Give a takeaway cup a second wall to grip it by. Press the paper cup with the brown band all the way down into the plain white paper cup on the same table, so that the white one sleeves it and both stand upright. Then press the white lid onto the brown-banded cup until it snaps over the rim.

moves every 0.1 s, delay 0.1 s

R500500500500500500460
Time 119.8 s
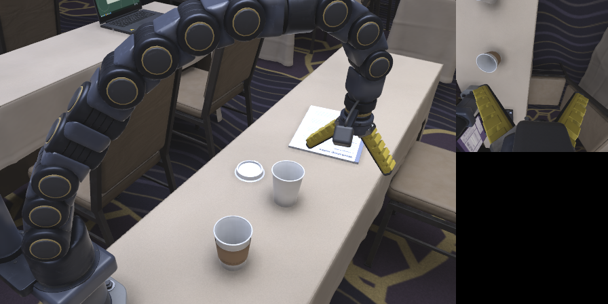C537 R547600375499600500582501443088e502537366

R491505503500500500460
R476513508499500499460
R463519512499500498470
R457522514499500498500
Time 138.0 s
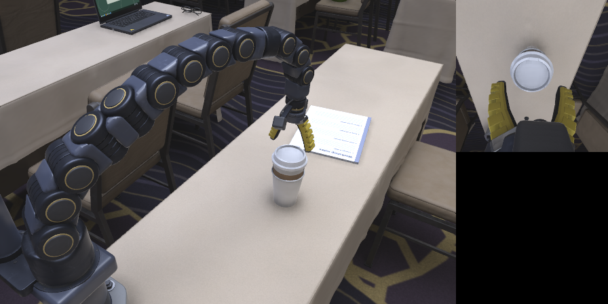C537 R536631436500600500582500443078e501561408

R500461499
R500478500
R499494500
hold
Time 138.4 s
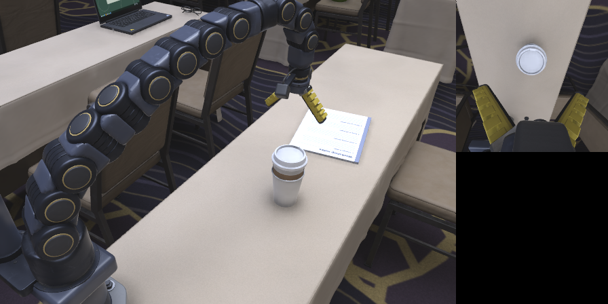C537 R535615436500600500582500443088e499554406

hold
hold
hold
hold
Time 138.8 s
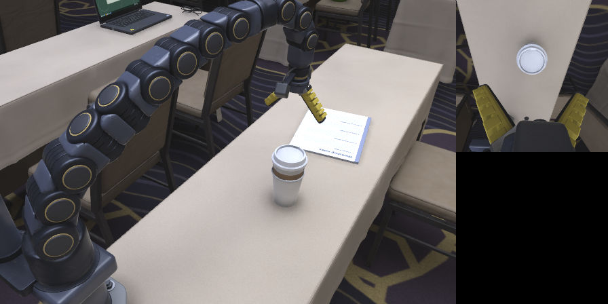C537 R535615436500600500582500443088e499554406

hold
hold
hold
hold
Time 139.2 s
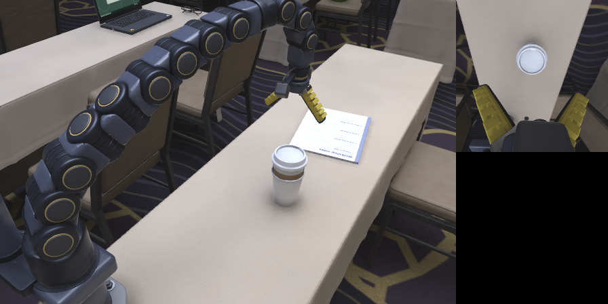C537 R535615436500600500582500443088e499554406

done
